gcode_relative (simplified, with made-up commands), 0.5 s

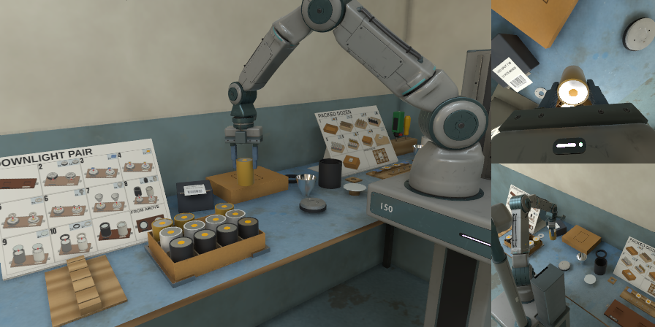R 306 -488 171, 0 1 -100, -68 73 1, 54. Base. Camera 862 400 469, -51 -81 -27, -84 54 -3

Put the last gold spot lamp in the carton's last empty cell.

G91 G1 X106.9 Y41.5 Z-2.7 A-0.1 B0.2 C1.1 S44.1
